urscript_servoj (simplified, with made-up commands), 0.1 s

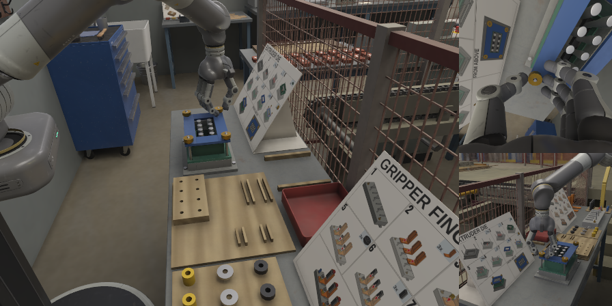R joints 10 52 49 83 -62 75 -163, 652 220 995, 0 0 -100, -99 -14 0, 29, tips 0 -27 176, 30 25 178, 0 25 178, -30 24 178. Torso joints 816. Base. Camera 340 -745 1427, 29 80 -53, 93 -36 -4
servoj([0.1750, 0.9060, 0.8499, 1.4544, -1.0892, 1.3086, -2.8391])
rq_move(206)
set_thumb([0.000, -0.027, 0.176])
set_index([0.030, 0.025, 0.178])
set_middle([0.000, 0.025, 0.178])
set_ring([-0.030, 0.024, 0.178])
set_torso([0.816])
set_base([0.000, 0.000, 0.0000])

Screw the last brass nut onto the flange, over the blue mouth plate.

servoj([0.1558, 0.8898, 0.8140, 1.4527, -1.0506, 1.2935, -2.5927])
rq_move(219)
set_thumb([0.000, -0.023, 0.176])
set_index([0.030, 0.023, 0.178])
set_middle([0.000, 0.022, 0.178])
set_ring([-0.030, 0.021, 0.178])
set_base([0.000, 0.000, -0.0001])
